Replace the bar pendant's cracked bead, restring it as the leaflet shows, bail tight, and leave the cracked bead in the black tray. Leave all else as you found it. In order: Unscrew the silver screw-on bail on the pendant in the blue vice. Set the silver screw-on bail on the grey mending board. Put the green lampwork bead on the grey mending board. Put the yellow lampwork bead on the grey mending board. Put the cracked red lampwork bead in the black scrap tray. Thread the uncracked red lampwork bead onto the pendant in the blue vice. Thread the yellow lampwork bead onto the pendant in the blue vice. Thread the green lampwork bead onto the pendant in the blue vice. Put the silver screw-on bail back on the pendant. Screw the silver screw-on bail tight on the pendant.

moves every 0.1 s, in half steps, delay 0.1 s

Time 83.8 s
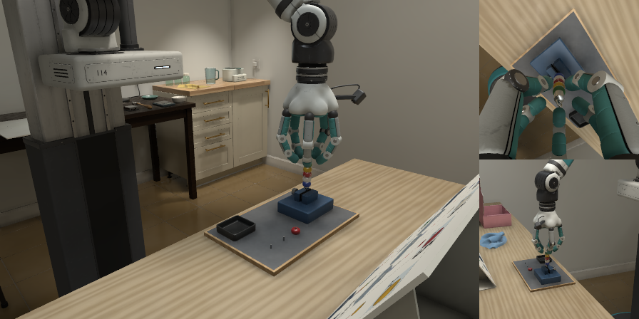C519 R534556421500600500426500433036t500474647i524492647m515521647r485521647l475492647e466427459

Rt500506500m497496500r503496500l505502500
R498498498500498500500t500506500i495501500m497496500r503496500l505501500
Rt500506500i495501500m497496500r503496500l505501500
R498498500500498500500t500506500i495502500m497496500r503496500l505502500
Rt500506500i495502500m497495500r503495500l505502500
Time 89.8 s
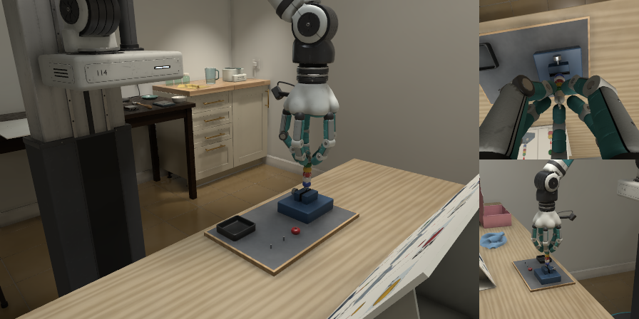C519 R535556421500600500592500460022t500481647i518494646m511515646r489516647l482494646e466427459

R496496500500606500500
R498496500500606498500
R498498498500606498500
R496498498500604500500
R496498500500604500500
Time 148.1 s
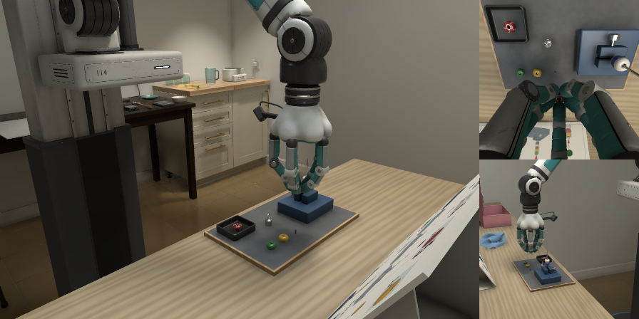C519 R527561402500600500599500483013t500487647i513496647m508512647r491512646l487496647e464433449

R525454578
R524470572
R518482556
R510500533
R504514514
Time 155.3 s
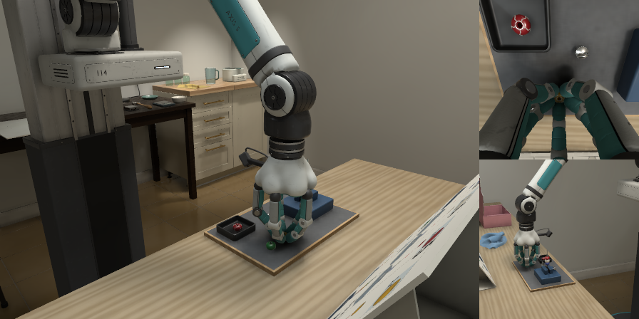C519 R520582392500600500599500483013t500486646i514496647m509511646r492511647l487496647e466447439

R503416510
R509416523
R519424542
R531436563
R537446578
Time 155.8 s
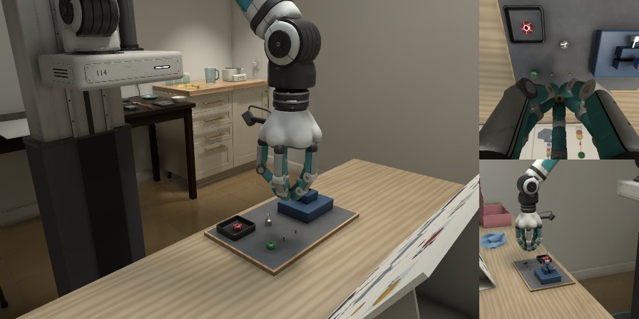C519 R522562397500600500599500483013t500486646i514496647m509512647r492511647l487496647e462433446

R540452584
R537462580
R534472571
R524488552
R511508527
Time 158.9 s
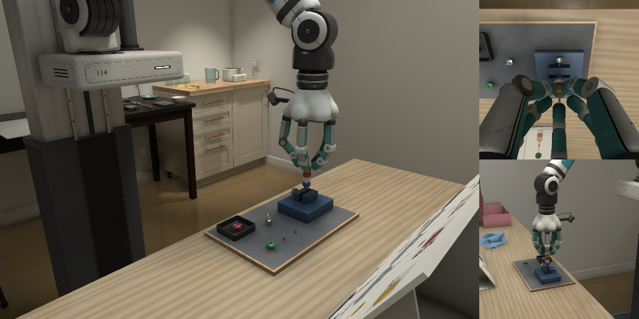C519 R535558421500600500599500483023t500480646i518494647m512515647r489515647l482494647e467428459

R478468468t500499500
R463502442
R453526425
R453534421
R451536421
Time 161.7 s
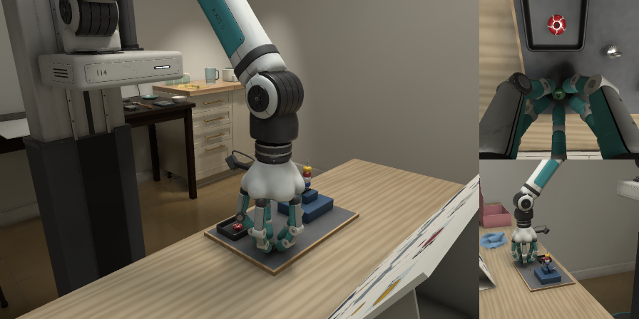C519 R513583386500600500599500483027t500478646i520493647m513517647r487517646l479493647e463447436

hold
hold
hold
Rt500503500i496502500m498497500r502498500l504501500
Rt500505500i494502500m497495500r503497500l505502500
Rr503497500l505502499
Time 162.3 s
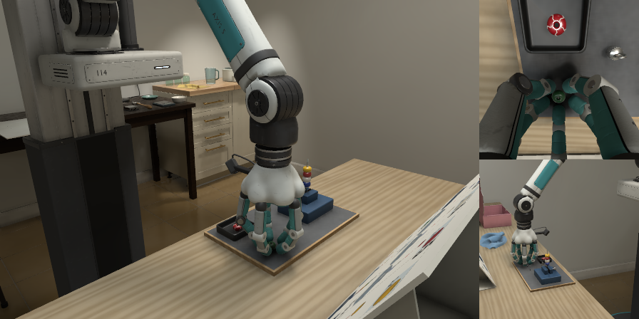C519 R513584386500600500599500483025t500480647i519494647m512516647r488516646l481494647e463448435

Rt500505500i494502499m496495499r503496500l506502499
Rt500505500i494502499m496495499r503496500l505501500
Rt500505500i494502499r503496500l504501500
Rt500499500i499500500m500500499r502498500l499500500
Rt500504497i494502496m496495496r503496497l506502496
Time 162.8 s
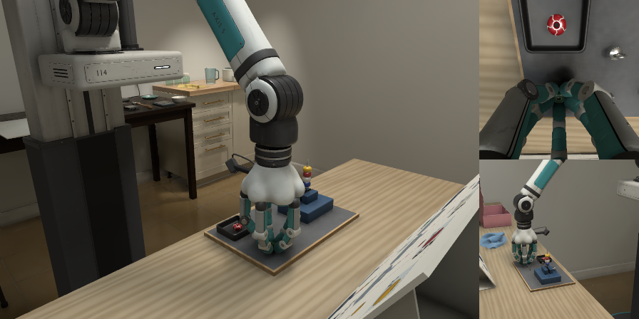C519 R513584386500600500599500483014t500485648i514496648m509512647r491512648l485496648e463448435

Rt500505496i492502495m495494495r504495495l508502495
Rt500505497m496494496r503495496l507502496
R498492500i493502496m496495497
R498478500
R498456502
R500436504
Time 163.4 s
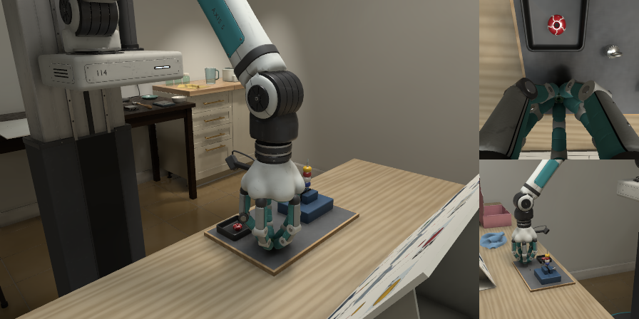C519 R513581386500600500599500483013t500486646i513496647m508511646r491512646l486496646e462446436

R506426515
R513424529
R525432545
R535442560
R540452572
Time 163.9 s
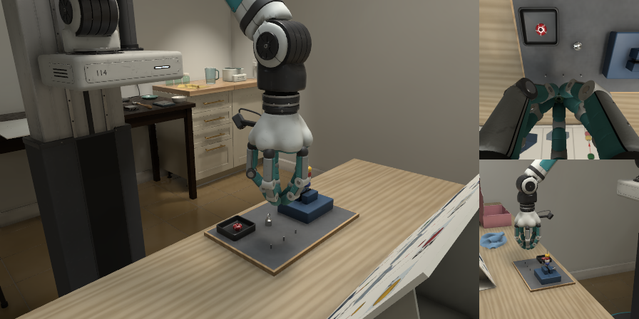C519 R518563393500600500599500483013t500486646i513496647m508511646r491512646l486496646e460434443

R543458578
R545462577
R543462576
R538466570
R533476561
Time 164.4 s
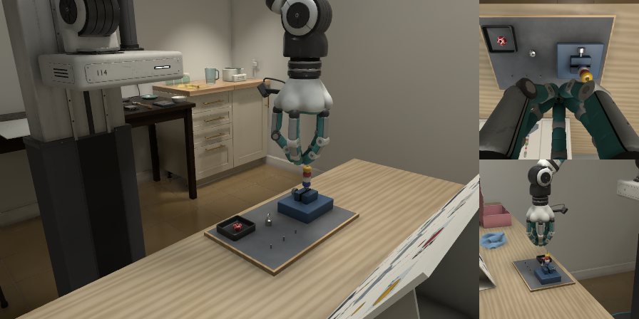C519 R530552414500600500599500483013t500486646i513496647m508511646r491512646l486496646e463426455

R523492542
R510510519
R501516506
hold
hold
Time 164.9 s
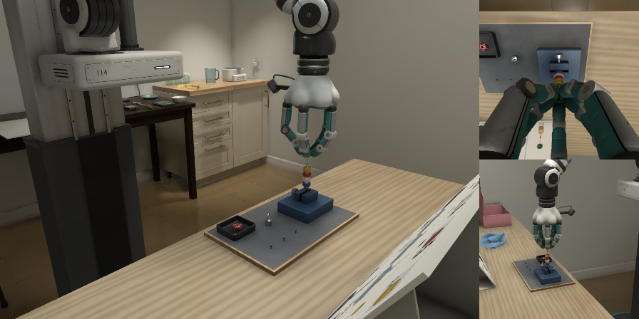C519 R535553422500600500599500483013t500486646i513496647m508511646r491512646l486496646e465426460

hold
hold
hold
R498498498
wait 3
R496500500
R496504500i493501497m497495498
R496508500
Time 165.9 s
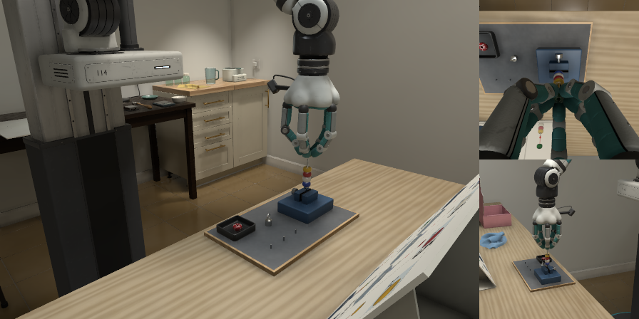C519 R535553422500600500599500483013t500486646i513496647m508511646r491512646l486496646e465426460

R496510500
R496512500
R498514500
R498514500
R498512500
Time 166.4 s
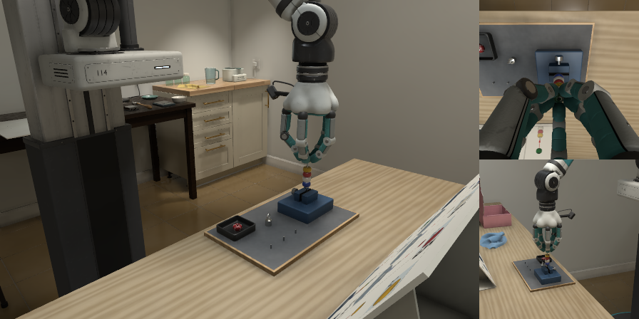C519 R535556422500600500599500483013t500486646i513496647m508511647r491512646l486496646e466427459

R496506498
Rt500504499i492501496m497495497r503496498
hold
R498498500
Rt500503499i494501497m497496498r502497499l505501498
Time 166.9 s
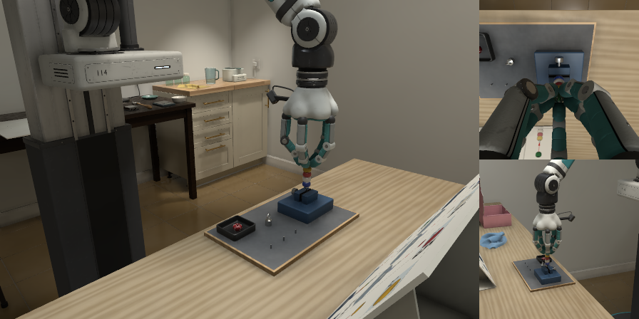C519 R535558421500600500599500483013t500486647i513495647m508511647r491512646l486496646e467428459

Rt500501499i498501499m499499499r501499499l502500499
Rt500500499i501500500m500501500r500500499l499500500
Rt500499500r500501500
Rt500499500i501500500m501501500r499501500
Rt500499500i501499500r499501500l499500500
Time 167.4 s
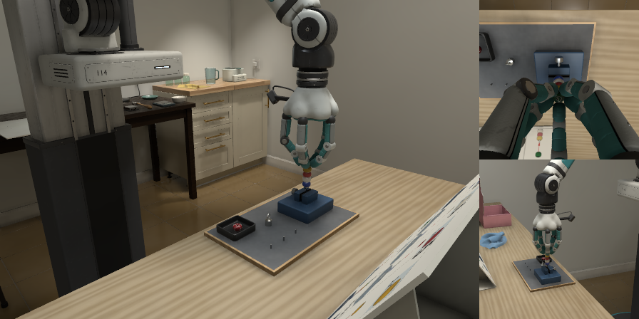C519 R535558422500600500599500483015t500485647i514495647m509512647r491513646l485496647e467428459

R496496500t500497500i503499500m502502500r498503500l497499500
R496482500t500495500i506498500m504505500r497505500l495498500
R496466498t500495500i506499499r497504500
R483460488m502504500
R463468474i502500500
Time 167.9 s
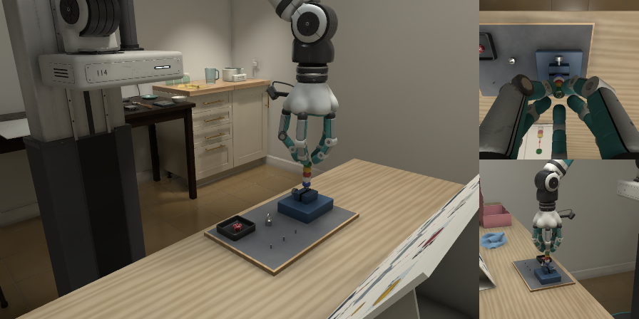C519 R535555422500600500599500483025t500480647i519494647m512516647r488517646l481494646e466426459

R441496458
R428528448
R428552448
R437564455
R456574471
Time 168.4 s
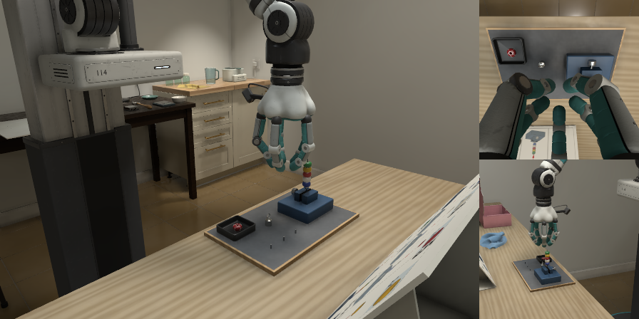C519 R520558411500600500599500483028t500478647i521493647m513518647r487518646l480494647e460424453

R474576485
R489564495
R496544498
R498520500
R496504500
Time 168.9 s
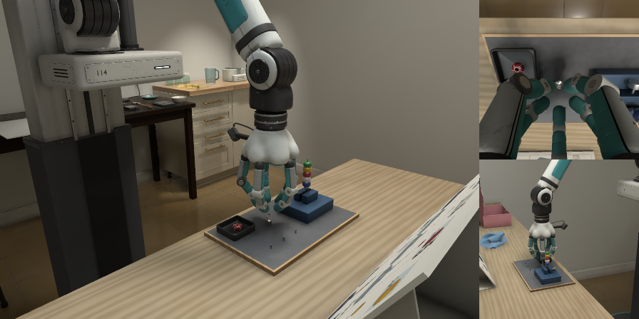C519 R514575406500600500599500483028t500478647i521493647m513518647r487518646l480494647e463434446

hold
hold
R498510500
R498522500
R498528500
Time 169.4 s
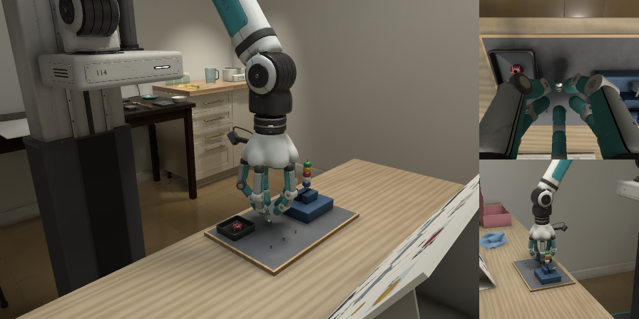C519 R514577406500600500599500483028t500478647i521493647m513518647r487518646l480494647e464435446

R498526500
R496522500
R496516500
R498508500
hold
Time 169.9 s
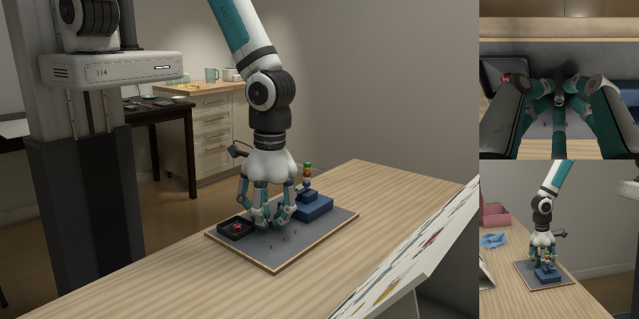C519 R513584407500600500599500483028t500478647i521493647m513518647r487518646l480494647e466439444

hold
Rt500502500i498501500m499498500r501499501l502500500
Rt500506500i495502500m497496500r502497501l505501500
Ri494502500m497495500r503496500
Rt500506500i494502500m497495500r504495500l505502500
Rt500506499i494502499m496495499r504494499l505502499
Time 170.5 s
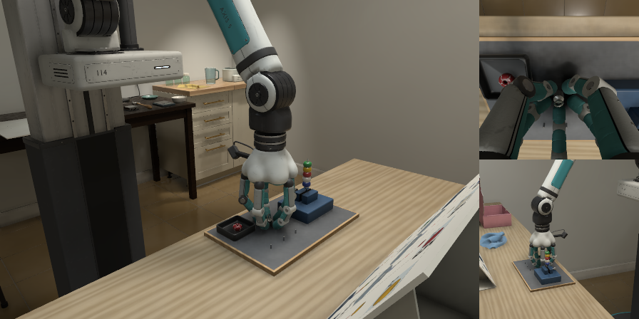C519 R514584406500600500599500483021t500483647i517494647m511515647r488516647l483494647e466440444

Rt500506500i494502500m496495500l505502500
Rt500505500i493502499m496495500r504495499l505502500
Rt500500499i494502500m500500499r501499500l500500499
Rt500499499i494502500l500500499
Rt500506497i494502496m495494496r504495496l507502496
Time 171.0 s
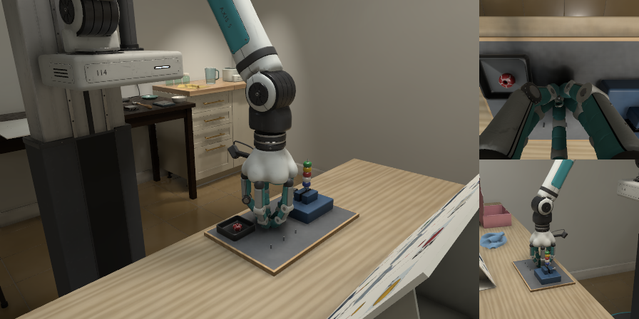C519 R514584407500600500599500483011t500488648i512496648m508510648r492511648l487496648e466439444

Rt500510496i489503492m492489494r507491493l512504494
Rr507491494
R498498498i490504493
R498484500i491504495
R498468500
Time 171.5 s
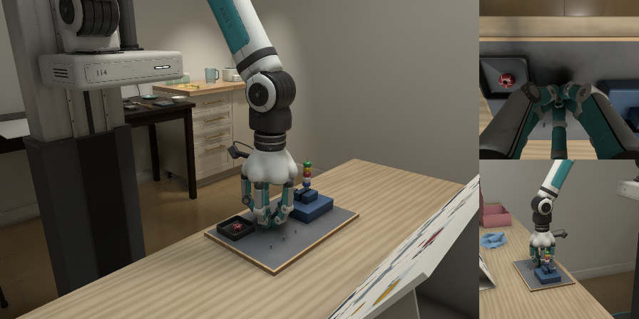C519 R514584406500600500599500483009t500489647i510497647m507510647r492511647l488496647e466440444

R498444500
R496428500
R502418504500494500500
R511418509500486500500m492490493
R527424521500480500500
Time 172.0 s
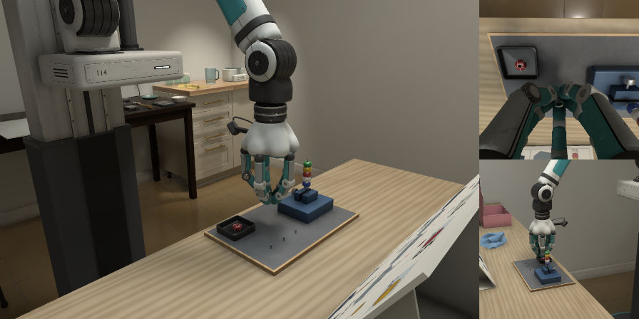C519 R514569407500600500599500485009t500489647i510497647m507510647r492511647l488496647e461429448

R544432533500478500500
R559442544500476502500
R566454549502474502500
R561468545502478500500
R548482537500484498500i492503495m492489492l511503494
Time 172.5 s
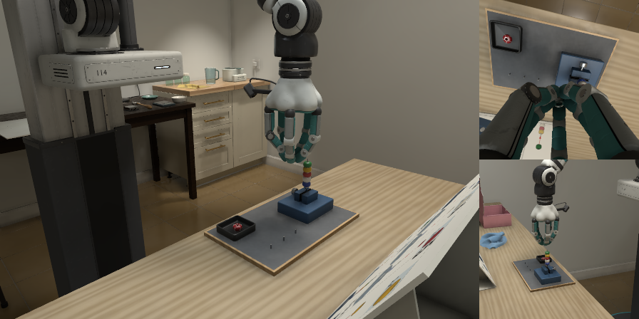C519 R527552416499600500600501506009t500489647i510497647m507510647r492511647l488496647e462423457

R527502521
R509516509500490500500
R500514502502456500500
R500502500502416498500
R498498498500398498500
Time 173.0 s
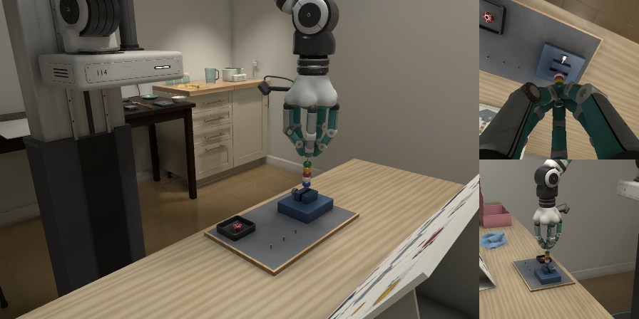C519 R535553422499600500596501527009t500489647i510497647m507510647r492511647l488496647e465426460

R496498500500394500500
R496498500500394500500t500509495i492502496
R498498500500394500500
R498498498500394500500
R498498500500394498500
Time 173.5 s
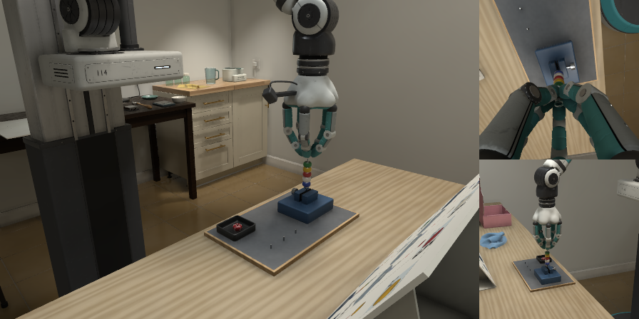C519 R535553421500600500531500595009t500489647i511496647m507510647r492511647l488496647e465426460

R496498500500394498500
R496496500500394500500
R498496498500418500500
R498498498500460500500
hold
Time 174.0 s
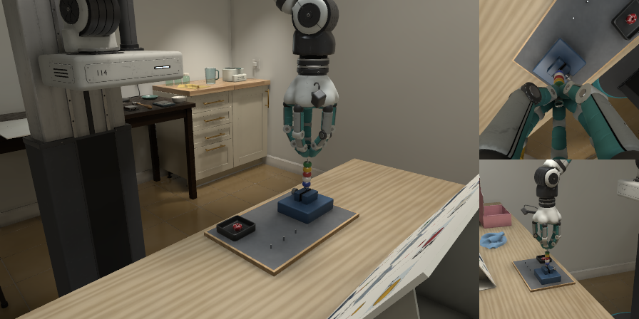C519 R535553421500600500443500582009t500489647i510496647m507510647r492511647l488496647e465426460

hold
R498502500
R498506498t500510495i492503495m491488492r506492495
R496508498
R496508500
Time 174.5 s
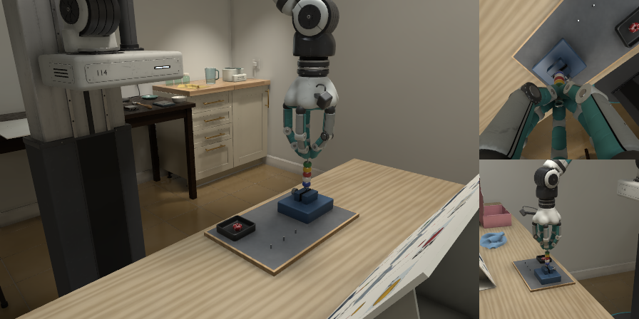C519 R535554421500600500439500579008t500489647i510496647m507510647r492511647l488496647e466426459

R496508500
R498506500
R498502500500506500500
R498502502500518500500
R498502502500552498500
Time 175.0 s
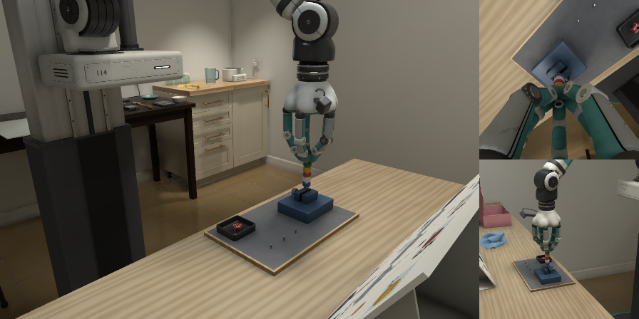C519 R535555421500600500440500580008t500489647i510497647m507510647r492511647l488496647e466427459

R498500502500586498500
R498500500500604500500
R498502500500608500500
R498502500500608500500
R498500500500608500500
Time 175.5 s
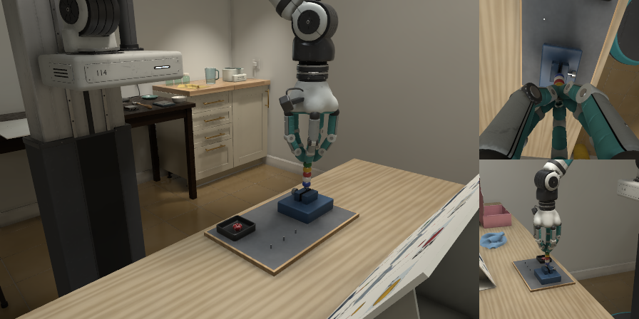C519 R535555421500600500511500599008t500489647i511497647m507509647r492511647l488496647e466427459

R498500500500608500500
R500502500500608498500
R500502500500608498500
R498500498500610500500
R500500498500610500500
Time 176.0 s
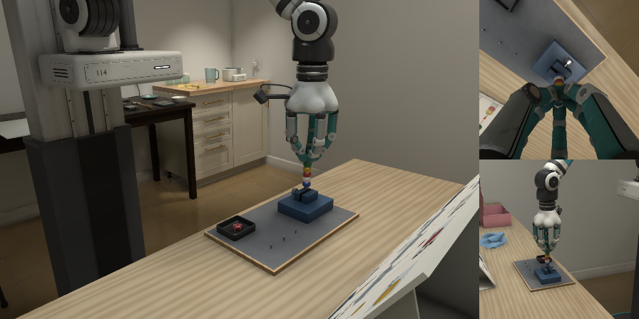C519 R535555421500600500590500544008t500489647i511496647m508509647r493511647l488496647e466427459

R500502498500608498500
R498500498500608498500
R498500498500608500500
R498502498500608500500
R498502498500608500500
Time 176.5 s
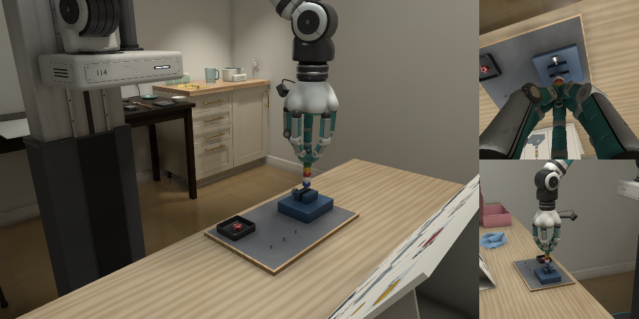C519 R535555422500600500585500448008t500489647i511496647m507509647r493511647l488496647e466427459

R498500498500608500500
R496500498500608500500t501510494m490489492r505493496l512503494
R496502498498608500500
R496502498498608500500
R496502498500608500500
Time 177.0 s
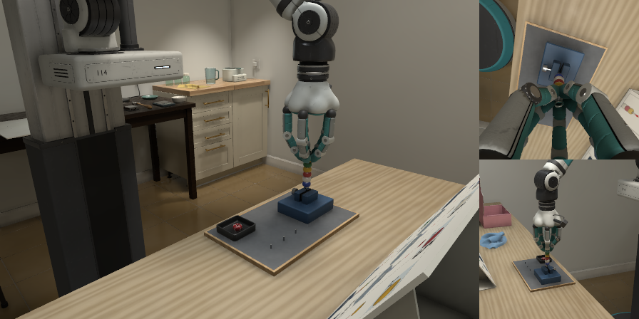C519 R535555422500600500502500400008t500489647i511496647m507509647r492511647l488496647e466427459

R496502498500608500500
R496502498500610500500
R494502499500610500500
R494502499500608500500
R494502501500608500500
